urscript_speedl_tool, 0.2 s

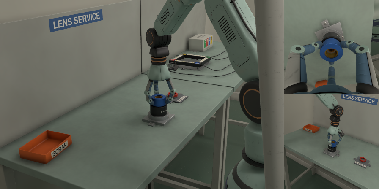R 55 504 1273, 0 100 0, 16 0 -99, 53, tips 0 -35 145, 30 16 146, -30 17 146. Base. Camera 590, -1 35 94, 100 2 0

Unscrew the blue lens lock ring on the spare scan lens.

speedl(in_tool([0.000, 0.003, -0.001, 0.02, 0.03, 0.08]), a=5)
rq_move(155)
set_thumb([0.000, -0.046, 0.006])
set_index([0.062, 0.037, 0.016])
set_middle([-0.067, 0.033, 0.016])
set_base([0.000, 0.000, 0.00])
